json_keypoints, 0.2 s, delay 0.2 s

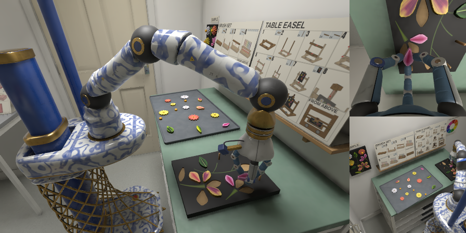R 516 -376 72, -1 1 -100, 52 85 0, 24, tips 0 -19 147, 18 11 146, -18 11 146. Base. Camera 260 -673 470, 14 86 -49, 98 -20 -6
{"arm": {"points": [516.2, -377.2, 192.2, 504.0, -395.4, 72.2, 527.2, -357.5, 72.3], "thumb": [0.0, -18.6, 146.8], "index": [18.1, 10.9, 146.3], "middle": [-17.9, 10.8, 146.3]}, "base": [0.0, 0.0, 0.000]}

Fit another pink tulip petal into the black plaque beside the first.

{"arm": {"points": [518.4, -386.9, 175.8, 510.7, -400.5, 55.9, 525.6, -374.7, 55.7], "thumb": [0.0, -15.7, 145.6], "index": [15.2, 8.9, 145.0], "middle": [-15.3, 8.9, 145.1]}, "base": [0.0, -0.2, 0.000]}
